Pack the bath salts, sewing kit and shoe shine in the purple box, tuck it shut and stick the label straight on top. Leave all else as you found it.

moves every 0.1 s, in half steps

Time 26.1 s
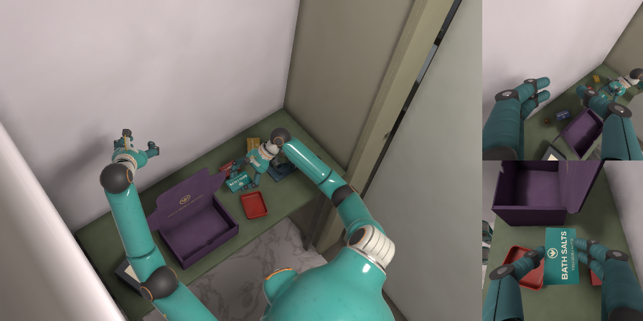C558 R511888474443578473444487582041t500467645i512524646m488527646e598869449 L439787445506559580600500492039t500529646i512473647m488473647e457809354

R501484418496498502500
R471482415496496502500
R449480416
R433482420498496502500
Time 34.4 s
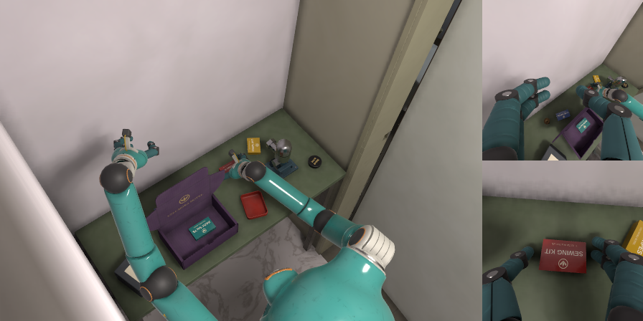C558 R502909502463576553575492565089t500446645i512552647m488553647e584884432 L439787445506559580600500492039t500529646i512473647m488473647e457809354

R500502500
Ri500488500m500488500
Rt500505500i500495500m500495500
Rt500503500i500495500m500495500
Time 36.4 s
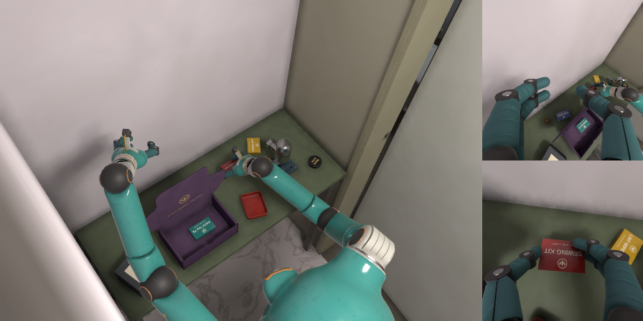C558 R505896496457576549568492573054t500460645i512522645m488540647e588884434 L439787445506559580600500492039t500529646i512473647m488473647e457809354

R524468437500466502500t500516498i500496499e554504502
R520474431500464502500t500512499i500501501m500482498e550506496
R514478428500464502500t500508499i500505501m500484498e542506495
R506476426500464502500t500505500i500506502m500486499
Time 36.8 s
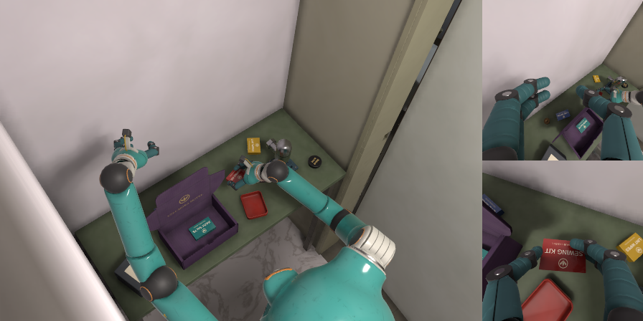C558 R508890481444575536547493588052t500461645i512520645m488541647e598885433 L439787445506559580600500492039t500529646i512473647m488473647e457809354

R498478426500464502500t500504499i500506501m500487498
R488478424500462502500
R478478427500462500500t500509499i500499500m500485498
R470480431500464500500t500515498i500495499m500483498
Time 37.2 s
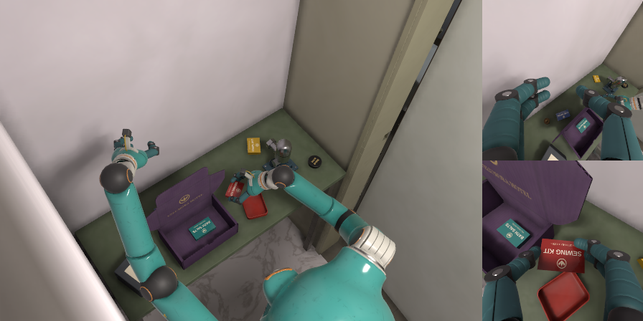C558 R506885464436574520521492597057t500458645i512525646m488540647e601884434 L439787445506559580600500492039t500529646i512473647m488473647e457809354

R460484433500464500500t500519497i500493498m500482497 L500500500
R452486438502464498500t500517497
R444488442502464498500t500514498i500499500
R440492444500464500500t500509499i500503501m500483498
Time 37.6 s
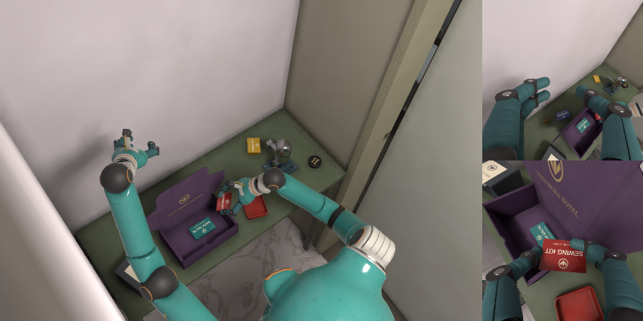C558 R495882450433575502494491599052t500461645i512519644m488541647e593882436 L439787445506559580600500492039t500529646i512473647m488473647e457809354

R436492444500464500500t500507500i500505502m500485499
R432492446502464498500t500505500i500505501m500486499
R430492448502464498500t500505500i500504501m500487499
R430494450502464498500t500508499i500502500m500487498
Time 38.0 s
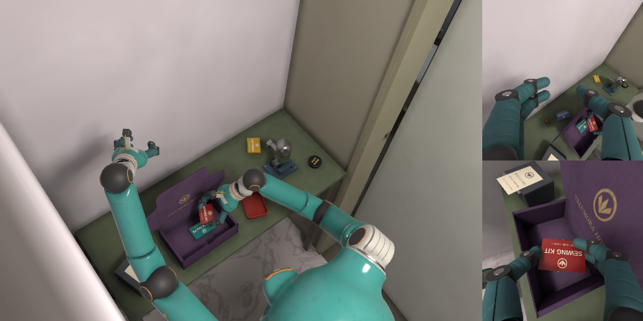C558 R481880438436575485467491594056t500459646i512524646m488540647e579877438 L439787445506559580600500492039t500529646i512473647m488473647e457809354

R432496450502464498500t500512498i500498499m500484498
R434498452502466500500t500515498i500496499m500482498
R445506460500472500500i500495499
R457512469500480500500t500513498i500497499
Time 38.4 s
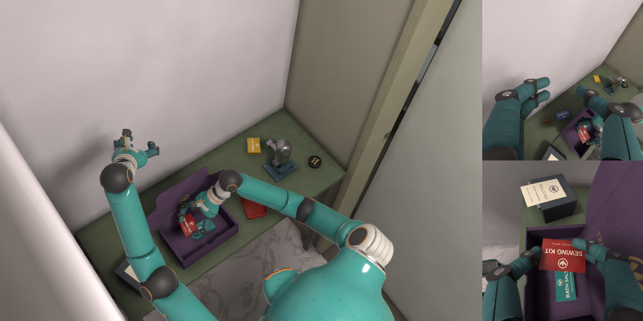C558 R467880428443576470444491582053t500461646i512521645m488541647e564871437 L439787445506559580600500492039t500529646i512473647m488473647e457809354

R471520481502488500500t500511498i500499500m500483497
R486522490500492500500t500509499i500502501m500484498
R494514496t500507499i500504501m500485498
R498504500500500500500t500506499i500504501m500486498
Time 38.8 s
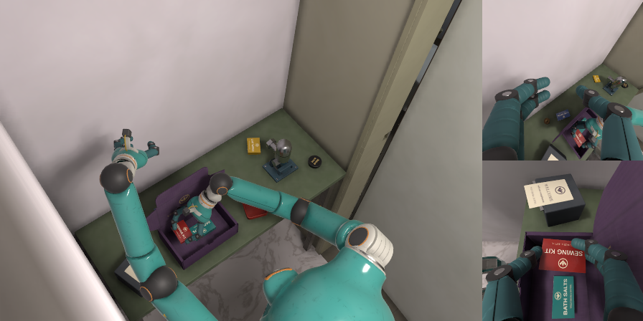C558 R463884425445576465438491578054t500460645i512522645m488541647e561871436 L439787445506559580600500492039t500529646i512473647m488473647e457809354

Rt500506499m500487498
Rt500508499i500501500m500486498
R500504500t500513499i500498500m500484498
R504524498t500514498i500496499m500483498
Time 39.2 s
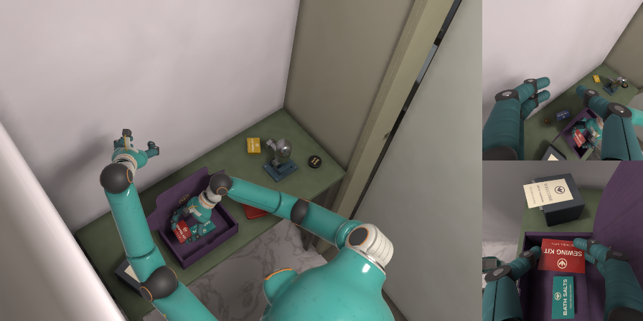C558 R462885425445576466439491579055t500459645i512524646m488540647e561871436 L439787445506559580600500492039t500529646i512473647m488473647e457809354

R506546496t500514498
R504558496t500512498i500498499
R500562498500498502500t500510499i500501500m500484498
R500562500t500508499i500503501m500485498
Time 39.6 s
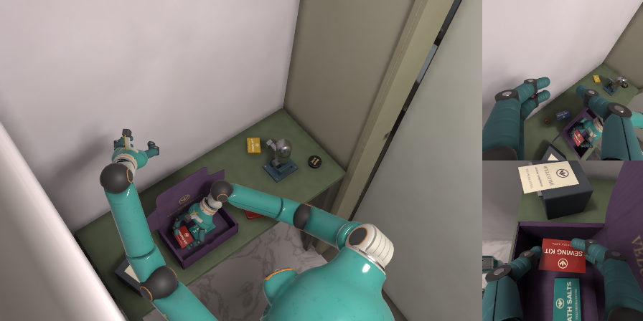C558 R463896424445576465438491578053t500460645i512521645m488541647e564876433 L439787445506559580600500492039t500529646i512473647m488473647e457809354

R500556502t500507499m500486498
R500542500
R500532500t500508499
R500524500t500510499m500485498
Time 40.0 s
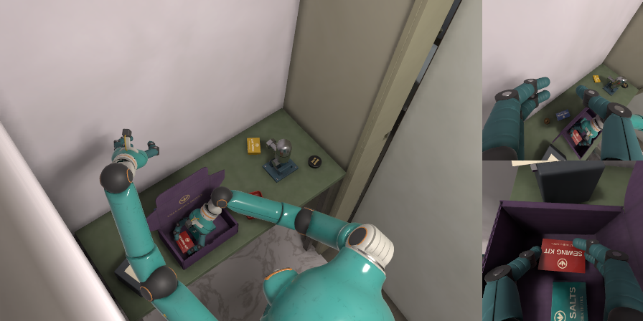C558 R463905424445576465438491578055t500459645i512523646m488540647e566879431 L439787445506559580600500492039t500529646i512473647m488473647e457809354

R500516498t500511499i500499499
R500506498
R500502500m500484498
hold
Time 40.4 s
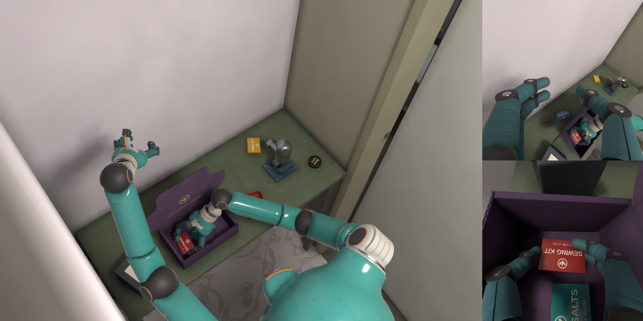C558 R463909424445576465438491578054t500460645i512522645m488540647e566879430 L439787445506559580600500492039t500529646i512473647m488473647e457809354

hold
R500498500t500508499m500488498
R500496500t500503500m500496500
Rt500499500i500501500m500501500
Rt500498500i500502500m500502500
R500498500t500496500i500504500m500503500
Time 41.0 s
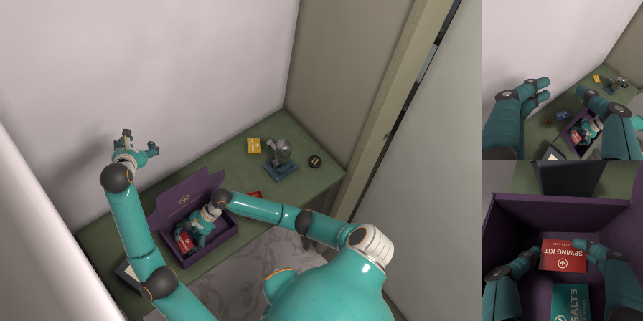C558 R463908424445576465438491578057t500458645i512523645m488543647e566879430 L439787445506559580600500492039t500529646i512473647m488473647e457809354

R500494500t500496500i500505500m500504500
R500474500t500487500i500522502m500511500
R502452500t500485500i500524502m500509500
R506434502500502500500t500485499i500521501m500505499
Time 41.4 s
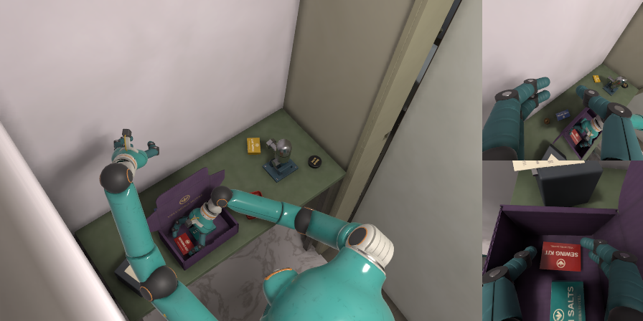C558 R463902424445576466438490578081t500447646i512540647m488551647e566878431 L439787445506559580600500492039t500529646i512473647m488473647e457809354

R512430506500506500500t500492499m500500499
R529440517500512500500t500503500
R551454528498518500500t500507501i500502500
R571470542496526500500
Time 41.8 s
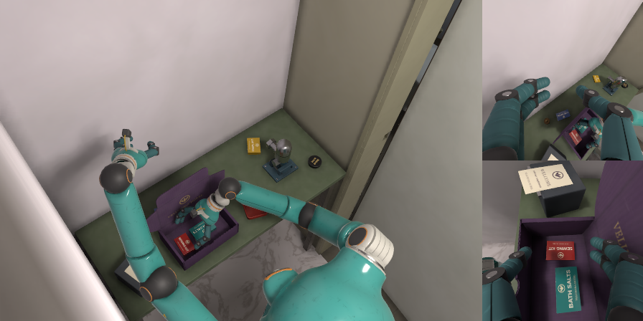C558 R470889428442576471445490583089t500444645i512550647m488551646e570876435 L438787445506559580600500492039t500529646i512473647m488473647e457809354

R586480549498532500500t500504500
R592488553498536500500
R592494553498536500500
R592498553498536500500
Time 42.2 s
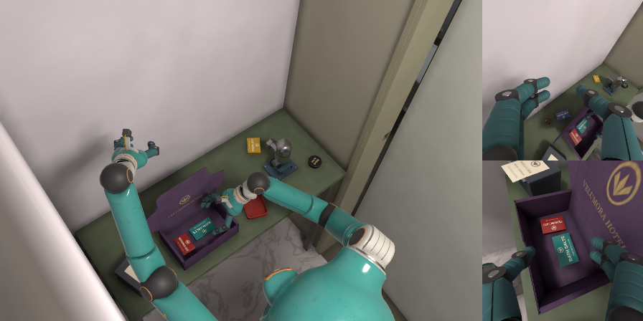C558 R487886438436575484466491594086t500448645i512551647m488551646e588881437 L439787445506559580600500492039t500529646i512473647m488473647e457809354

R592500553498536498500
R592502555500536498500
R592502555500534500500
R592502555500534500500
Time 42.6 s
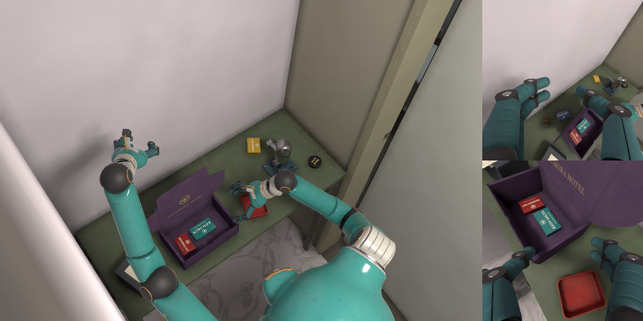C558 R510886452435576504496491600085t500448645i512551647m488551646e607884434 L439787445506559580600500492039t500529646i512473647m488473647e457809354

R590502553500534498500
R590504553500536498500
R590504555502536498500
R590504557502536498500
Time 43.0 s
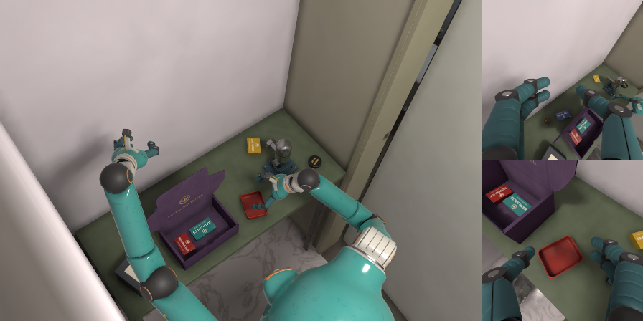C558 R530886464439576521522491597085t500448645i512551647m488551646e623884428 L439787445506559580600500492039t500529646i512473647m488473647e457809354

R588504557500536498500
R586506557500534500500
R586506561502534500500
R584506563502536498500
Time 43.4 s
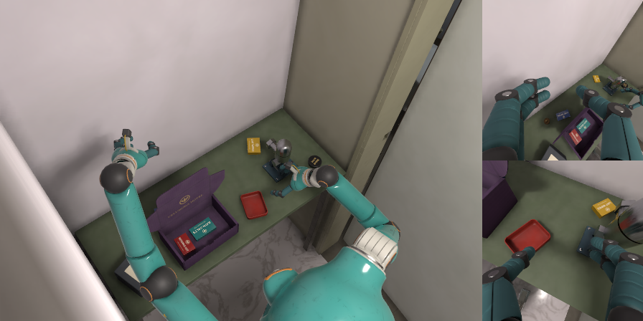C558 R549887477446576537547490588085t500448645i512551647m488551646e633884422 L439787445506559580600500492039t500529646i512473647m488473647e457809354

R580506567500536498500
R578506570500536498500
R576508572500536498500
R572510576500534500500
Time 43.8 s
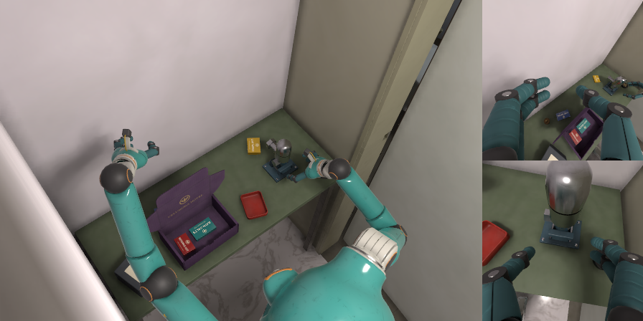C558 R567888492459576550569490572085t500448645i512551647m488551646e637883420 L439787445506559580600500492039t500529646i512473647m488473647e457809354

R568512576500534500500
R560518570500532500500
R552524562500526498500
R537528545500518498500
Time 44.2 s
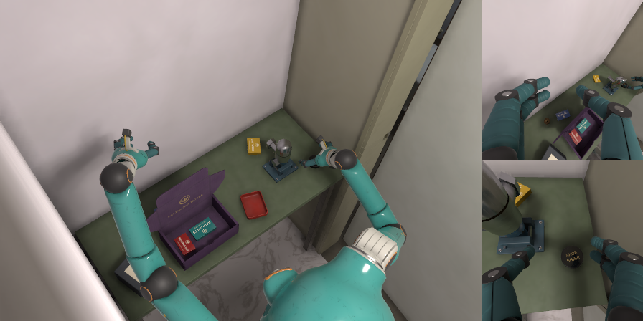C558 R581892508471577557583490555085t500448645i512551647m488551646e637882421 L439787445506559580600500492039t500529646i512473647m488473647e457809354

R523528529502512500500
R510526514502508500500
R504524504
R500514502
